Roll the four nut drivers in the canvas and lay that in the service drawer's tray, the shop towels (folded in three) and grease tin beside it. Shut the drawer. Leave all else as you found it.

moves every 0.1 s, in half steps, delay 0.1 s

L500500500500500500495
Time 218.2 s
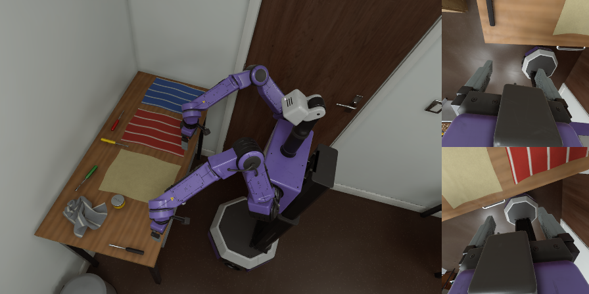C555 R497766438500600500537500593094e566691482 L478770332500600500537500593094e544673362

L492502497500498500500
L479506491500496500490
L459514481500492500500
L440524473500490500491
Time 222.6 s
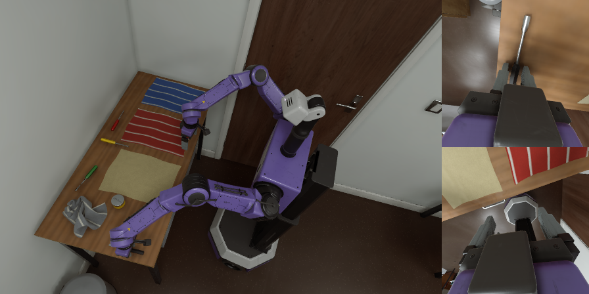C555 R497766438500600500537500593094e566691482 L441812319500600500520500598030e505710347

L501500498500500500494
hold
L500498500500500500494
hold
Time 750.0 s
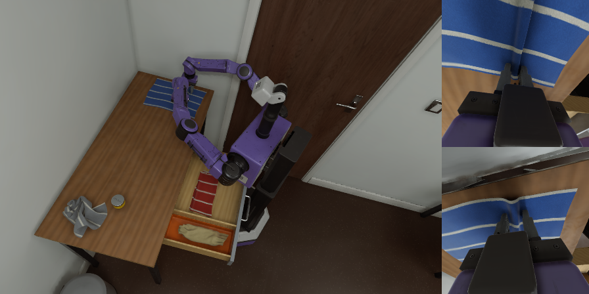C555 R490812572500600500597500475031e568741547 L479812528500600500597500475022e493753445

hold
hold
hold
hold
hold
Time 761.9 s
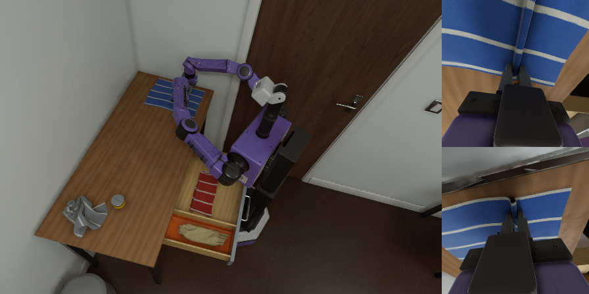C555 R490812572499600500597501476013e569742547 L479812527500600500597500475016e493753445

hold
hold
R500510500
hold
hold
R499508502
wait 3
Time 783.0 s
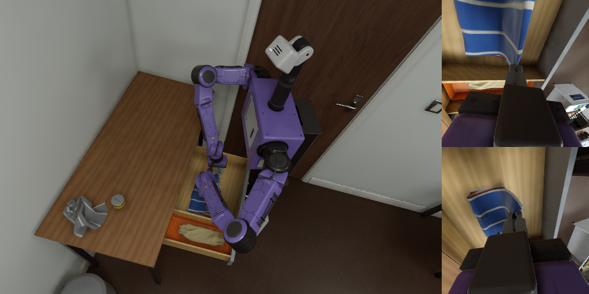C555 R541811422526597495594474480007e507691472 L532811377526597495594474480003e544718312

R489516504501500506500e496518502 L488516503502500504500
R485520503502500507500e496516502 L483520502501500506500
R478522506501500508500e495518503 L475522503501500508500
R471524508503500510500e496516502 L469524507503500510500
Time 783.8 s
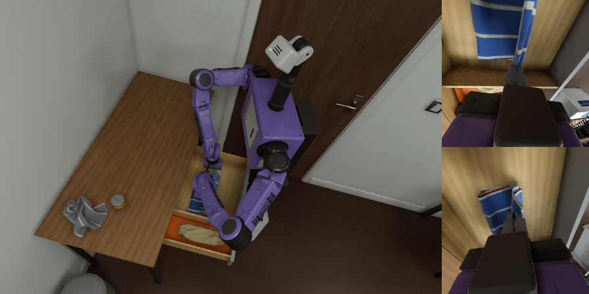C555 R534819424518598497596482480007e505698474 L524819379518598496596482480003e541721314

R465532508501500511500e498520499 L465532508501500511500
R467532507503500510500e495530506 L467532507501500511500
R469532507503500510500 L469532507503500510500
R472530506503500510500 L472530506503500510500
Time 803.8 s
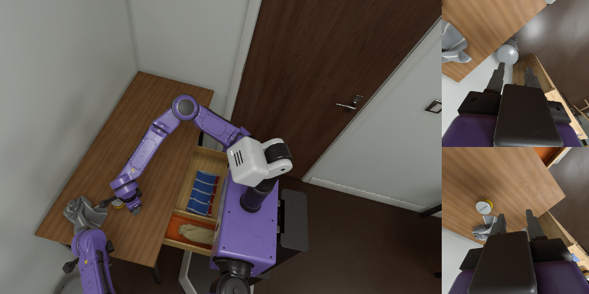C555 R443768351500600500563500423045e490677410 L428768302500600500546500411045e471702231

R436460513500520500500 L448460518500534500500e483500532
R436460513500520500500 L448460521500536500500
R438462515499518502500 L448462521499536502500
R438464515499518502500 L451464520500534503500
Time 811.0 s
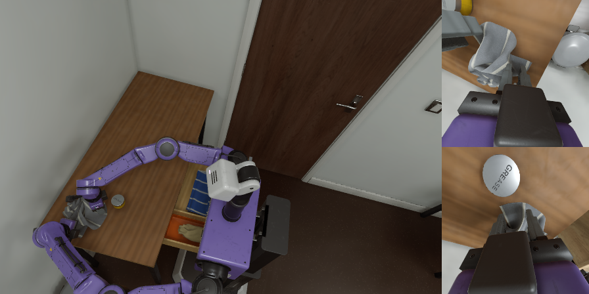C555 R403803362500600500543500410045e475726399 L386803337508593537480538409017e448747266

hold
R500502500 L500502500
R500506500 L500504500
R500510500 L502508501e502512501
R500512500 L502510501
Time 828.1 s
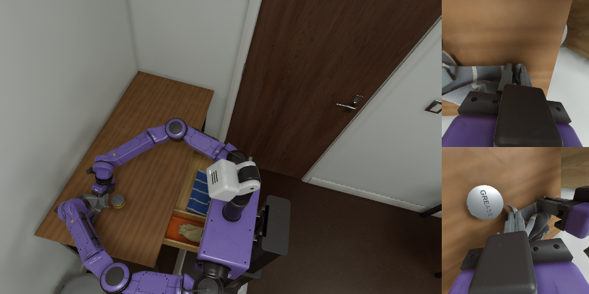C555 R404803366489589456464455418003e483731426 L391812342499600500453500412013e448745281

L504506508501500498493
L504506508500500500493
L504506508500500500495
L504506508
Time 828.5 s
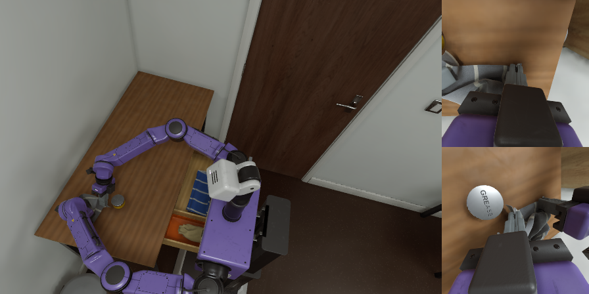C555 R404803366489589456464455418003e483731426 L392812343499600500453500412003e448745282

L505506507
hold
hold
hold
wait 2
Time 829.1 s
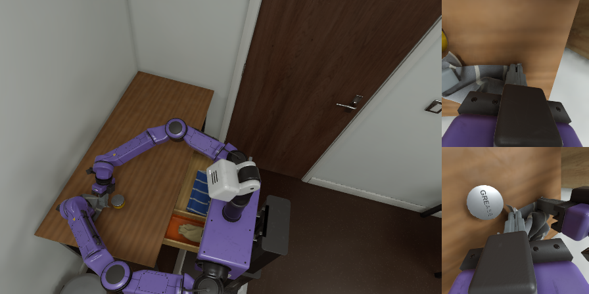C555 R404803366489589456464455418003e483731426 L392812344499600500453500412002e448745282

R500498500 L502502501
R500486500e498482496 L502492501e500490503
R499472502e498466496 L500476500e500474503
R500454500e498452496 L500456500e500456503
R501442498e500448500 L500442500e500446500
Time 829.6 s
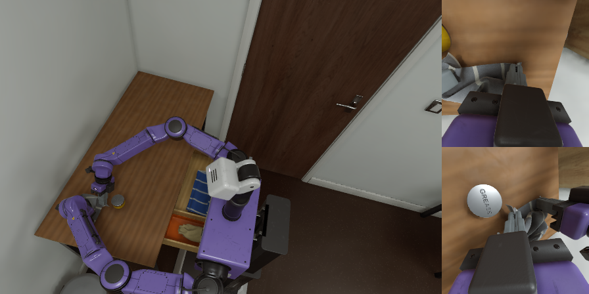C555 R404800366490589456464455418003e483728426 L392810344500600500453500412002e448743282

R501440498e500446500 L502440501e500444500
R500442500e500446500 L500442500e500446500
R500444500e500448500 L500446500e500446500
R500452500e500452500 L500452500e500452500
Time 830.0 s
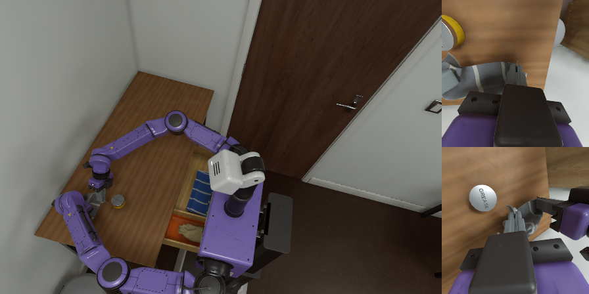C555 R404789366490589456464455418003e483718426 L393799344500600500453500412002e448733282

R500454500e500456500 L500454500e500454500
R500460500e498460499 L501460498e500460500
R500456500e500458500 L500456500e500456500
R500458500e500460500 L500460500e502460501
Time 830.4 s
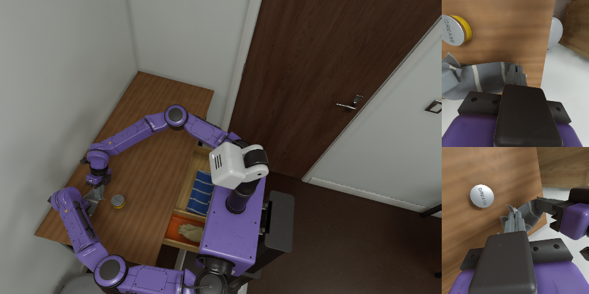C555 R404781366490589456464455418003e483710426 L393791344500600500453500412002e448725282

R500456500e500458500 L500456500e500458500
R500462500e498462499 L501462498e500462500
R500474500e497466498 L500472500e502466501
L500488500
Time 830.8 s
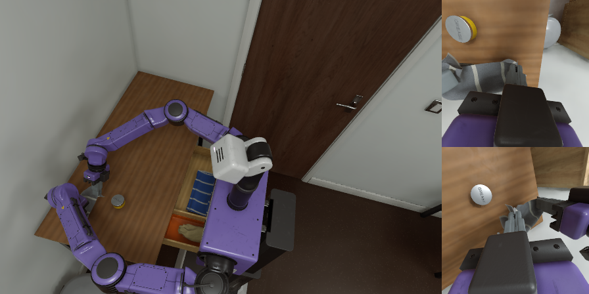C555 R404773366490589456464455418003e483702426 L393783344500600500453500412002e448717282

hold
hold
R500498500
hold
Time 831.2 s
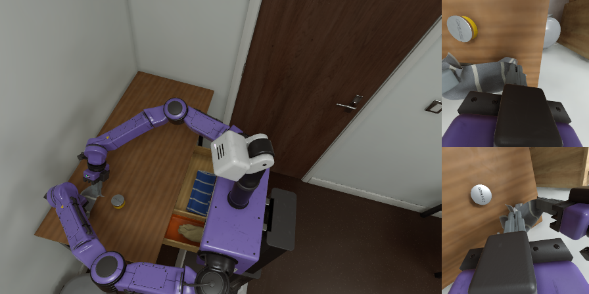C555 R404773366490589456464455418003e482700426 L392783344500600500453500412002e448715283

hold
hold
hold
R500498500 L500496500501500498500
R499496502503500500500 L500490497504500498500
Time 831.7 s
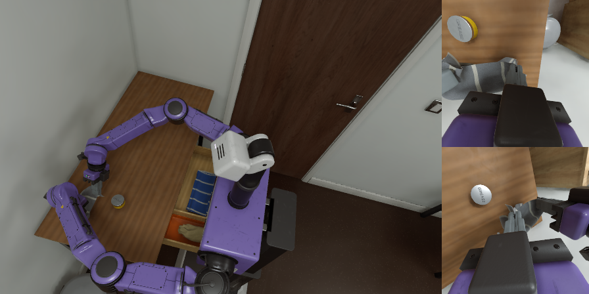C555 R404772366490589456464455418003e482700426 L392783344500600500453500412002e448715282

R499492502510500500500 L500480497507498498500
R499488504514502501500 L499470494511496499500
R499480504519502502500 L499460494515496497500
R498474506522502502500 L498450493519494495500
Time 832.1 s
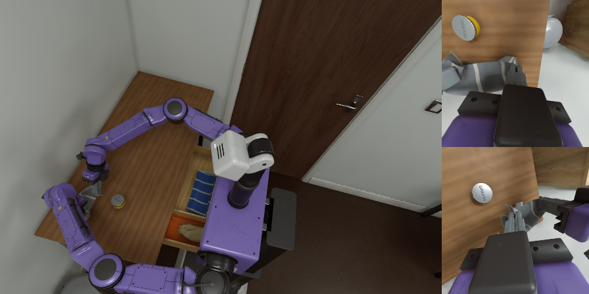C555 R404771367489591460464459416003e482698425 L392780344501600504454504411002e448714280

R495466506523502503500 L498442493521494496500
R494462508525502504500 L495434493522494497500
R494456508523500506500 L495430496520494500500e502480456
R493452505519500508500 L495430496516494502500e500484464
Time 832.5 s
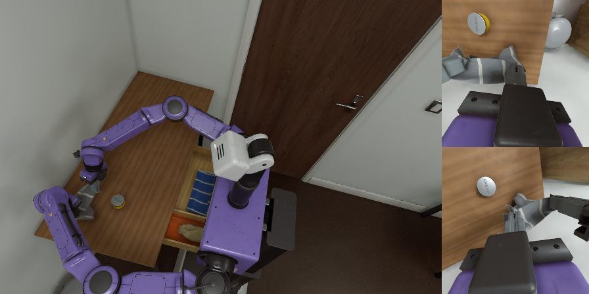C555 R403766368487595473464470412003e482691421 L392770342502599516457515411002e447710272

R493448505514500511500 L496428499512494504500
R491444505510500513500 L494426501509494507500
R489436507507498513500 L495424503507494511500
R488428506506496515500 L495422503507494513500
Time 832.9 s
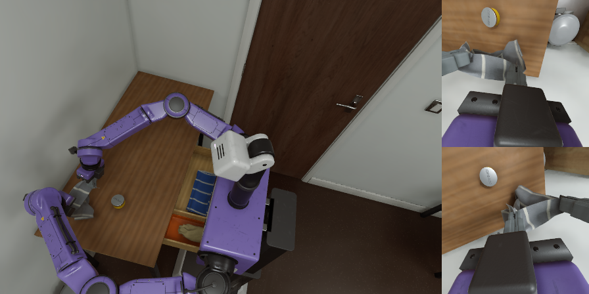C555 R402757369481597483465477409003e483683419 L391757342499597525460522411002e448706266

R488422506506494515500 L493422502506494515500
R488420506508494516500 L492420501506494518500e505472481
R488418506508494516500 L493422502506494518500
R488420506506494515500 L493424502506494515500
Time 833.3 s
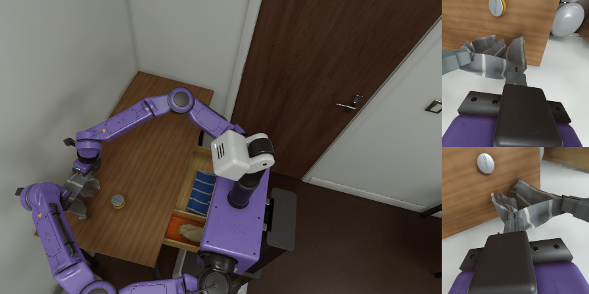C555 R399743370472595486470478407003e486677419 L389743343489595528462522410002e449700262

R491426505505494514500 L493432502505496514500
R491434505505494514500 L495436503505496514500
R493440505504494511500 L496442505506496512500
R493444505504496511500 L498444503504496511500
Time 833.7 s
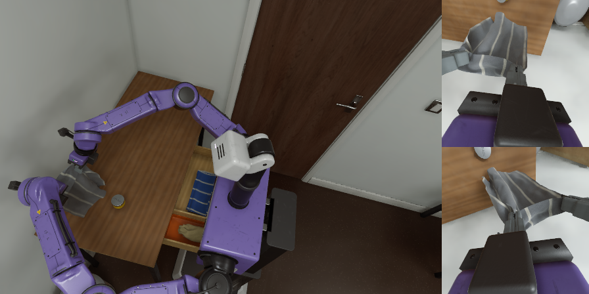C555 R398730371464593488476478405003e490671419 L388730343479593531462521410002e450694260

R495448503504496511500 L499446502504496511500e503482500
R496450505504498511500 L499450502503496510500e504486498
R496456505504498508500 L499454504504498508500
R498460503502498507500 L499462504502498507500
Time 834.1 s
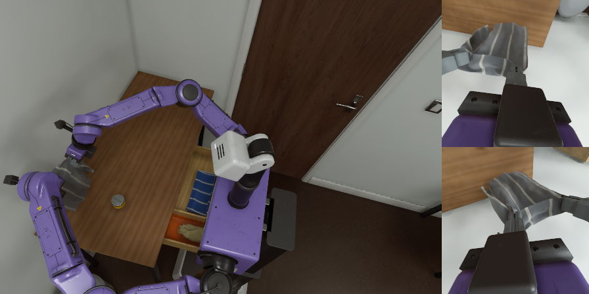C555 R397720372458590489479479404003e492668419 L388720343472590533463521409002e451691259

R498470503501498506500 L499470504
R499476502501498506500 L500476503502498504500
R499484502 L500484503
R500490500 L502492501500500503500
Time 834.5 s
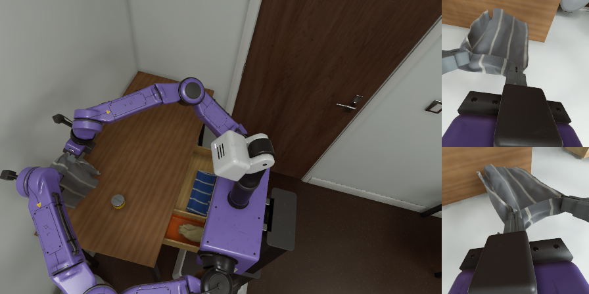C555 R396714373455589490481479404003e494666420 L388714344468589533463521409002e451688260

L500496500
R500498500
hold
hold
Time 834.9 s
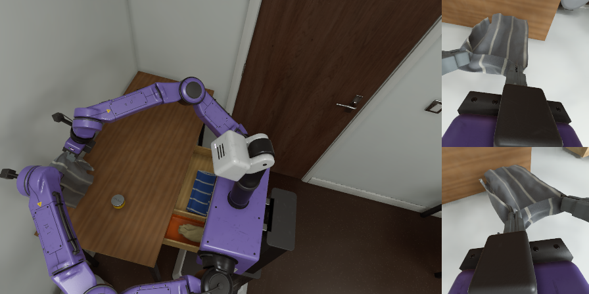C555 R396712372454588490482480404003e494665419 L388713344467588533463520409002e451688260

hold
hold
hold
hold
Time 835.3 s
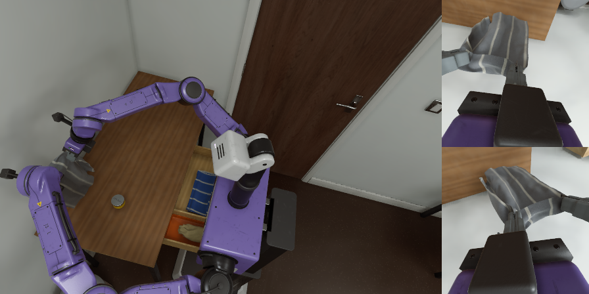C555 R396712373454588490481480404003e494665419 L388713344467588533463520409002e451688260

hold
hold
hold
hold
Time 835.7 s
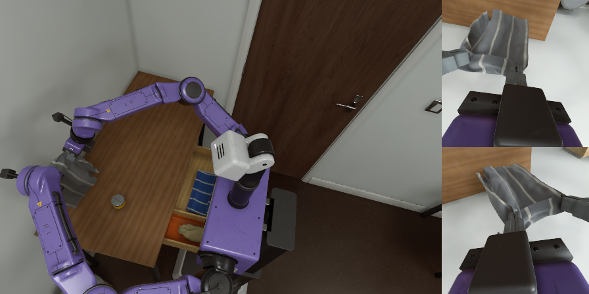C555 R396712373454588490481480404003e494665420 L388713344467588533463520409002e451688260

hold
hold
hold
hold
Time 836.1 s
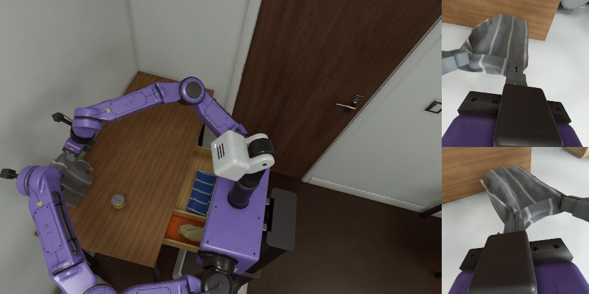C555 R396712373454588490481480404003e494665420 L388713344467588533463520409002e451688260

hold
hold
hold
hold
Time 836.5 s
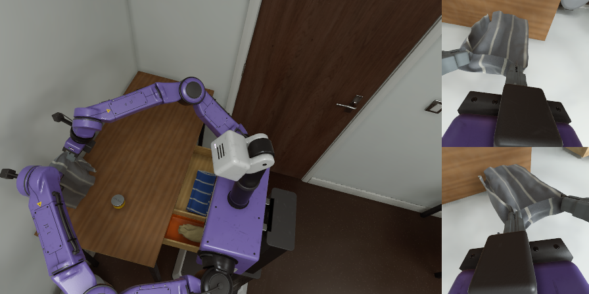C555 R396712373454588490481480404003e494665420 L388713344467588533463520409002e451688260

hold
hold
hold
hold
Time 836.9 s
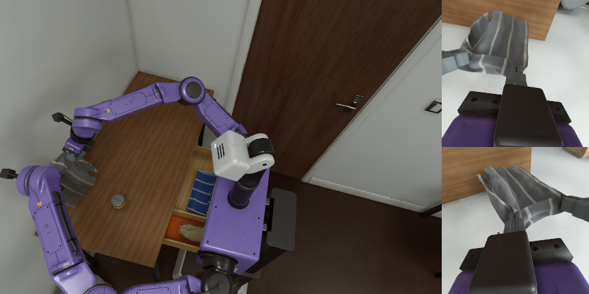C555 R396712373454588490481480404003e494665420 L388713344467588533463520409002e451688260

hold
hold
hold
hold
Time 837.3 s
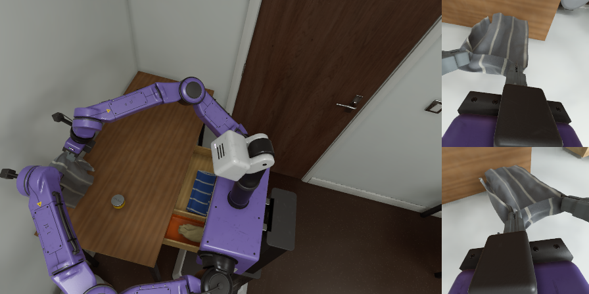C555 R396712373454588490481480404003e494665420 L388713344467588533463520409002e451688260

hold
hold
hold
hold
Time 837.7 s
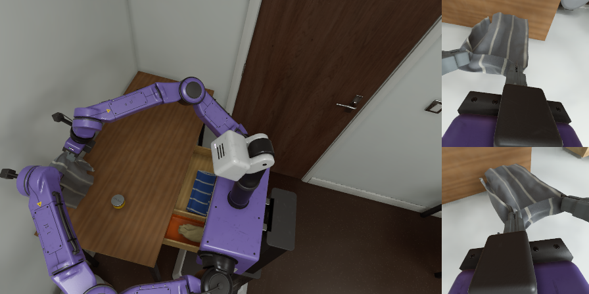C555 R396712373454588490481480404003e494665420 L388713344467588533463520409002e451688260

hold
hold
hold
hold
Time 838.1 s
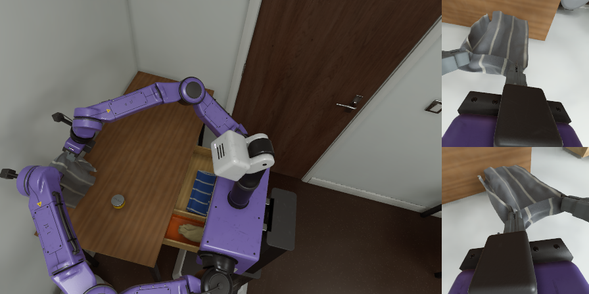C555 R396712373454588490481480404003e494665420 L388713344467588533463520409002e451688260

hold
hold
B500500493
B500500478
R502500504 B500500459
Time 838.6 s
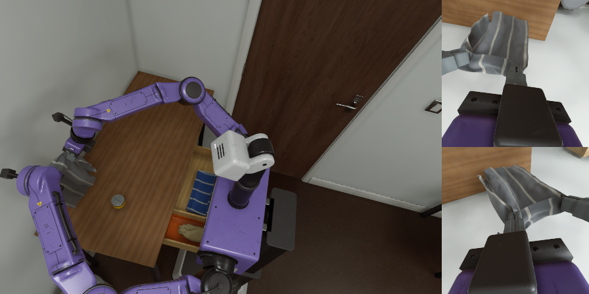C555 R396713373454588490481480404003e495665420 L388713345467588534463521410002e451688260

L504500508 B500500446
B500500442
L504498508 B500500448
B500500461
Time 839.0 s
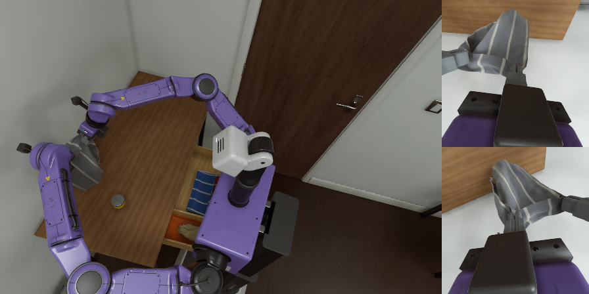C555 R404713395453588497468479408003e508665427 L392713368473588538450520416002e443688275

L498498493 B500500481
L496500489
R496500492 L496500489
hold
